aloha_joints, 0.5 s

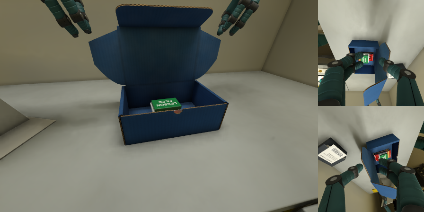R joints 116 70 -111 71 -38 75 26, 550 -279 1057, -1 41 -91, -97 21 11, 35, tips 0 -27 145, 12 25 146, -12 26 146. L joints 126 53 -109 88 -49 62 47, 512 77 1059, 3 -27 -96, 100 2 3, 35, tips 0 27 145, 12 -25 147, -12 -26 146. Torso joints 473. Base. Head -11 31. Camera 196 -18 1048, 84 -17 -52, -20 -98 0
[2.200, 0.927, -1.899, 1.539, -0.849, 1.083, 0.821, 0.28, 0.000, 0.027, 0.145, 0.012, -0.025, 0.147, -0.012, -0.026, 0.146, 2.025, 1.222, -1.930, 1.241, -0.666, 1.301, 0.449, 0.28, 0.000, -0.027, 0.145, 0.012, 0.025, 0.146, -0.012, 0.026, 0.146, 0.473, 0.000, 0.000, 0.000, -0.199, 0.549]

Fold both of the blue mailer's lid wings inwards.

[2.063, 0.842, -1.825, 1.226, -0.770, 1.183, 0.610, 0.28, 0.000, 0.026, 0.146, 0.012, -0.025, 0.147, -0.012, -0.026, 0.146, 1.996, 1.163, -1.896, 1.176, -0.739, 1.333, 0.224, 0.28, 0.000, -0.027, 0.145, 0.012, 0.026, 0.146, -0.012, 0.025, 0.146, 0.473, 0.000, 0.000, 0.000, -0.197, 0.549]
